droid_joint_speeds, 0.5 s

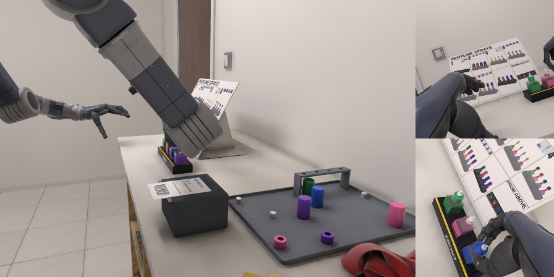R joints 39 39 -78 99 9 -83 55, 514 -124 919, 0 1 -100, 99 -16 0, 25, tips 15 27 125, 24 67 126, 7 67 125, -10 40 66, -21 39 59. L joints 16 43 25 35 65 -91 -84, 604 199 929, 16 -73 -66, -57 48 -66, 96, tips 15 12 123, 21 -106 124, 4 -106 125, -13 -107 122, -28 -104 102. Torso joints 655. Base. Camera -263 -584 1149, 89 39 -24, 41 -91 1

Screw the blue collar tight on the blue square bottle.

[0.02, 0.00, -0.01, 0.01, 0.01, 0.02, -0.03, 1.00, 0.005, 0.046, -0.017, -0.004, -0.024, -0.008, -0.002, -0.022, -0.009, 0.000, 0.000, -0.006, 0.000, 0.000, -0.004, 0.00, 0.00, 0.00, 0.00, 0.00, 0.00, 0.00, 0.00, 0.000, 0.000, 0.000, 0.000, 0.000, 0.000, 0.000, 0.000, 0.000, 0.000, 0.000, 0.000, 0.000, 0.000, 0.000, 0.000, 0.000, 0.000, 0.000]
